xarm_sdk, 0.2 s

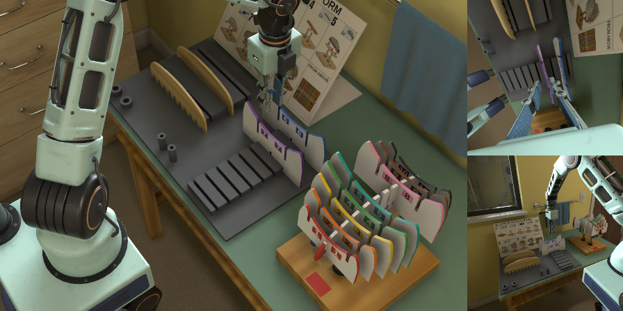R 535 96 208, 0 -1 -100, 100 -1 0, 22. Base. Camera -65 -584 1195, 36 49 -80, 80 -60 -1
arm.set_servo_cartesian([534.9, 96.2, 208.4, -179.9, 0.3, 89.1])
arm.set_gripper_position(135)
base.move(0.0, 0.0, 0.0)

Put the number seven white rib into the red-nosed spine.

arm.set_servo_cartesian([534.6, 103.2, 177.6, -180.1, 0.1, 89.2])
